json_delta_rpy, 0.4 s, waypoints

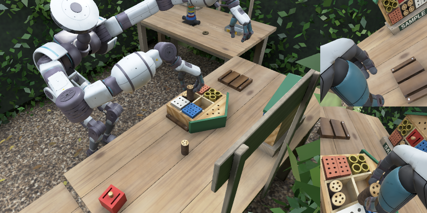R 846 3 174, 0 0 -100, 89 45 0, 27, tips 21 31 153, 30 79 154, 6 79 154. L 941 471 244, 1 0 -100, -95 30 0, 51, tips 21 -23 153, 30 -94 155, 6 -94 154. Camera 1230 -882 940, -40 62 -68, 87 49 -7

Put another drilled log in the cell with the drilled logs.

{"right": {"position": {"x": -8.3, "y": 26.0, "z": -4.6}, "rotation": {"roll": 0.0, "pitch": 0.0, "yaw": 0.5}, "grip": 0.10, "thumb": {"thumb_x": 2.0, "thumb_y": 16.0, "thumb_z": -3.0}, "index": {"index_x": -1.0, "index_y": -12.0, "index_z": -4.0}, "middle": {"middle_x": 0.3, "middle_y": -4.3, "middle_z": -1.8}}, "left": {"position": {"x": -1.0, "y": -0.3, "z": -0.2}, "thumb": {"thumb_x": 0.2, "thumb_y": 0.4, "thumb_z": 0.0}, "index": {"index_x": 0.0, "index_y": -0.1, "index_z": 0.0}, "middle": {"middle_x": 0.0, "middle_y": -0.1, "middle_z": 0.0}}}
